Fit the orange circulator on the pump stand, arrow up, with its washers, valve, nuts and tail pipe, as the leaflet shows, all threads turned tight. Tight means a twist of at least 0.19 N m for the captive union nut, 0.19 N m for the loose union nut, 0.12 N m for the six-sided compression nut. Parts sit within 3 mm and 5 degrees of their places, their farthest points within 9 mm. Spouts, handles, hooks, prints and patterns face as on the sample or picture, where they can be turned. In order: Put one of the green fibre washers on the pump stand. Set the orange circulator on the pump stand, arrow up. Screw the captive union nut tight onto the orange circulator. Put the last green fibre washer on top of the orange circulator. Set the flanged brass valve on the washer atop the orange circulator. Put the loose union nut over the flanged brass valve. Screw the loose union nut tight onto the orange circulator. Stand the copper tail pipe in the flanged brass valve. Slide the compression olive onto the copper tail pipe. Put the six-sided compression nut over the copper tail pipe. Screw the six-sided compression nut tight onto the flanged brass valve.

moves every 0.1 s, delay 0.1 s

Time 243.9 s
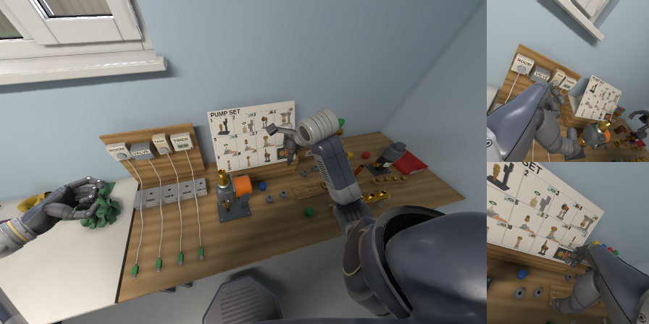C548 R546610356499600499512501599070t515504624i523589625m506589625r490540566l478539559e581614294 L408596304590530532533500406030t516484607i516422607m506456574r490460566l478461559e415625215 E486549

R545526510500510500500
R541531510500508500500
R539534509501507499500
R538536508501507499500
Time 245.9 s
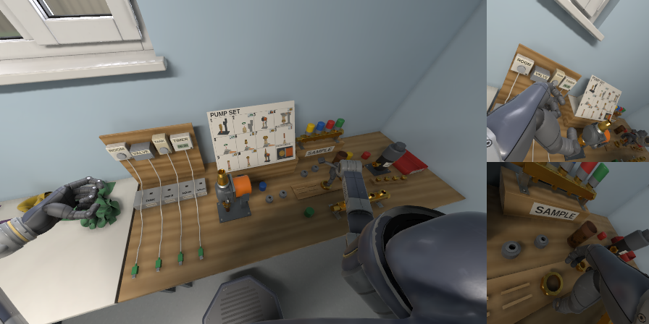C548 R616674374500600499553500585070t515504624i523589625m506589625r490540566l478539559e585622275 L408596304590530532533500406030t516484607i516422607m506456574r490460566l478461559e414625215 E486549

hold
hold
R499499499
R498499499
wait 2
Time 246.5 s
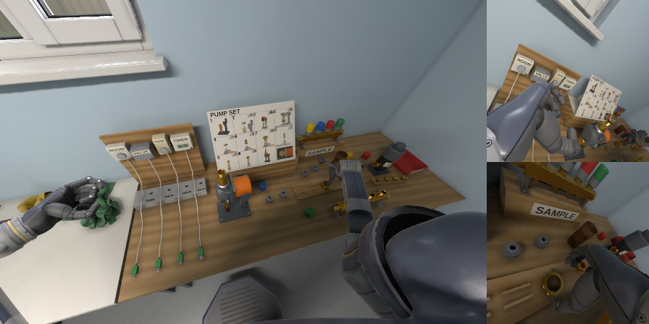C548 R616674374500600500553500585070t515504624i523589625m506589625r490540566l478539559e585622275 L408596304590530532533500406030t516484607i516422607m506456574r490460566l478461559e414625215 E486549

hold
R501513499
R502526499
R502530500
R502527500501500501500
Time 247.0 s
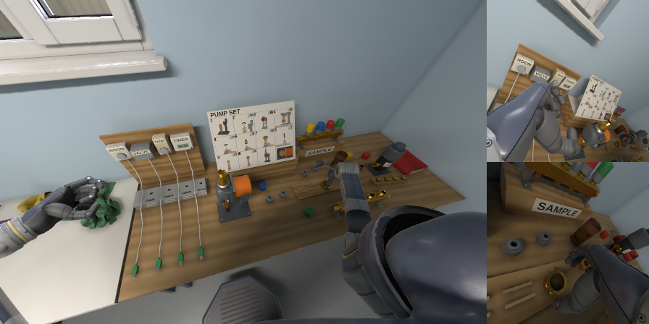C548 R616681374500600499552500585070t515504624i523589625m506589625r490540566l478539559e584622276 L408596304590530532533500406030t516484607i516422607m506456574r490460566l478461559e414625216 E486549

R501521499
R501513499
R501506499
hold
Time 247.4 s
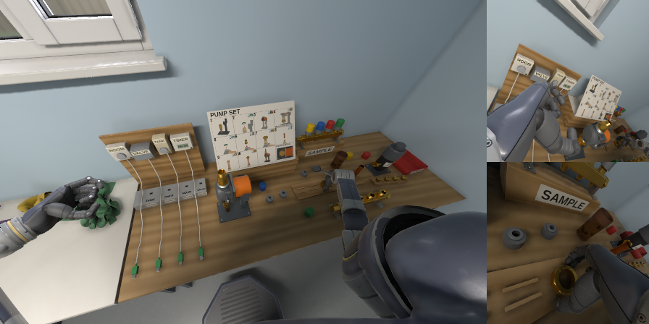C548 R617689374499600500552500585070t515504624i523589625m506589625r490540566l478539559e583622278 L408596304590530532533500406030t516484607i516422607m506456574r490460566l478461559e414625215 E486549

hold
hold
R499499499t500506500i500494500m500495500
R499499499500500499500
Rt500505500i500494500m500495500
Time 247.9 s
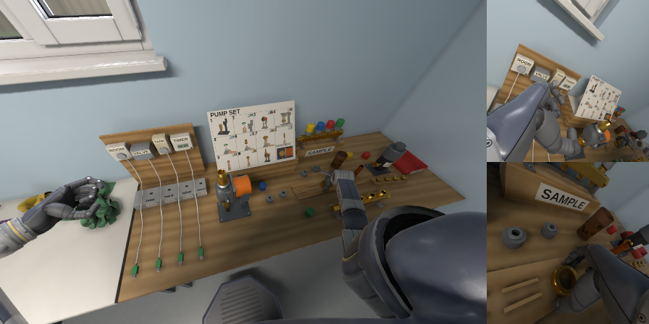C548 R617690374500600500553500585064t515507624i523586625m506587625r490540566l478539559e583622277 L408596304590530532533500406030t516484607i516422607m506456574r490460566l478461559e414625215 E486549

Rt500505500i500495500m500495500
Rt500505500i500495500m500495500
Ri500495500m500495500
Rt501500500i500499500m500500501
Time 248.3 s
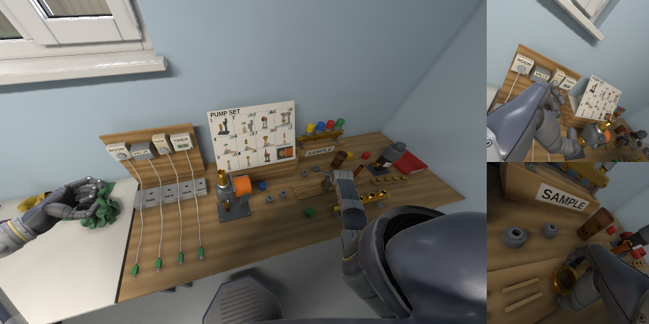C548 R617690374500600500552500585054t515512624i524580625m506581625r490540566l478539559e583622277 L408596304590530532533500406030t516484607i516422607m506456574r490460566l478461559e414625215 E486549

Rt501509500i500497500m500497500r500500499
Rt501518498i499493499m500493498r500500497l501500497
Rt501523496i499490499m500490497
Ri499489499r500500497
Rt501522496i499487499m500488498r500500497l500500498
Rl500500498
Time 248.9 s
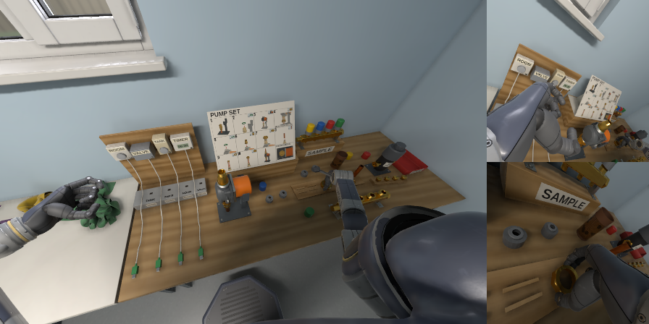C548 R617690374500600500553500585051t515514624i524580625m506580625r490540563l479539556e583622277 L408596304590530532533500406030t516484607i516422607m506456574r490460566l478461559e414625215 E486549

Rr500500497l500501498
hold
Ri499488498r500501497l500501498
hold
hold
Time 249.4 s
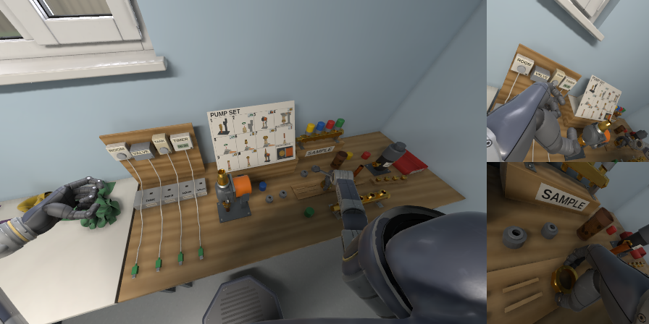C548 R617689374500600500553500585051t515514624i524579625m507580625r490541558l479541553e583622277 L408596304590530532533500406030t516484607i516422607m506456574r490460566l478461559e414625215 E486549

R500491499r499501499l500501498
R500482499
R499469499
R497459498500498500500r500501499
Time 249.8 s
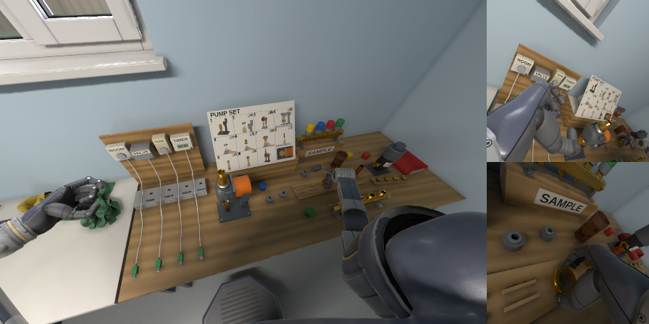C548 R617684374500600500552500585051t515514624i524579625m507580625r490541557l478542551e583622276 L408596304590530532533500406030t516484607i516422607m506456574r490460566l478461559e414625215 E486549

R490454496500492500500e507499492
R481455494500486500500e508499491
R473458493500479500500
R466462491499474501500
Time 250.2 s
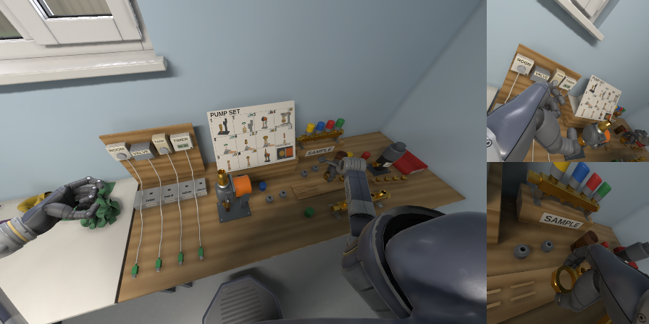C548 R611665373501600501539499592051t515514624i524579625m507580625r490542556l478542551e585622272 L408596304590530532533500406030t516484607i516422607m506456574r490460566l478461559e414625215 E486549

R463463490499473501500
R463463490500472500500
R464463490500472500500
R464464490500472501500
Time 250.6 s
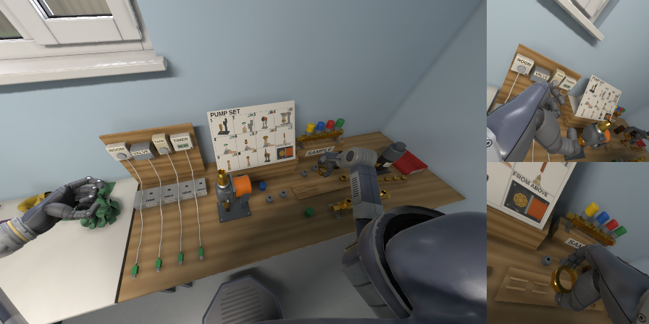C548 R595649369501600500498500600051t515514624i524579625m507580625r490542556l478542551e587622270 L408596304590530532533500406030t516484607i516422607m506456574r490460566l478461559e414625215 E486549

R463464491499472501500e516487509
R463463491499472501500e517484513
R464463490500472501500e515484516
R464463490500472501500e513483519
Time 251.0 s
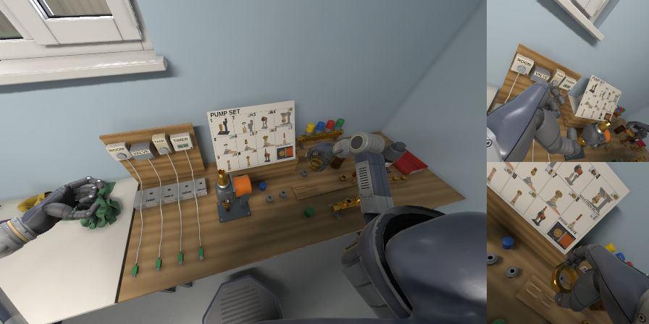C548 R579633365500600500458500591051t515514624i524579625m507580625r490542556l478542551e593617273 L408596304590530532533500406030t516484607i516422607m506456574r490460566l478461559e414625215 E486549

R463463491500473500500e511480523
R463463491500473500500
R463464490499472501500
R462466490499471501500
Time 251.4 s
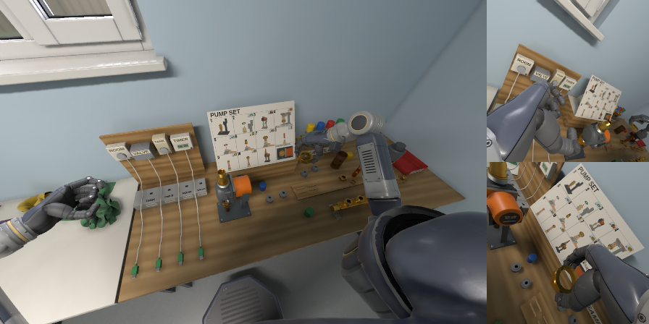C548 R563617361501600500424500565051t515514624i524579625m507580625r490542556l478542551e598609282 L408596304590530532533500406030t516484607i516422607m506456574r490460566l478461559e414625215 E486549

R459471490500470501500
R455478489500470501500
R453487489500469500500t503522496r500501500e488484530
R452494489500468500500e484486529
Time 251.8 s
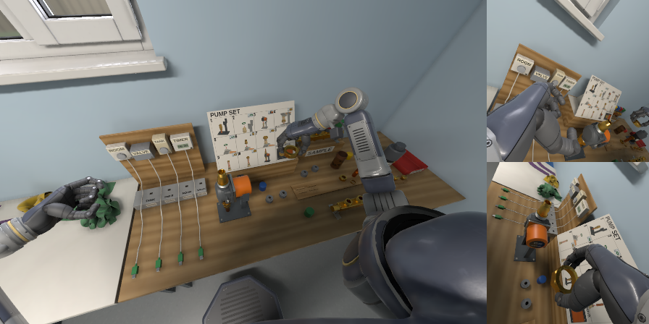C548 R544606357500600500403500525051t515514624i524579625m507580625r490542556l478542551e596600296 L408596304590530532533500406030t516484607i516422607m506456574r490460566l478461559e414625215 E486549

R451498488499469501500e480486529
R450499488500469501500e481481528
R451499488500468500500e476479529
R452499488500468500500e468481530
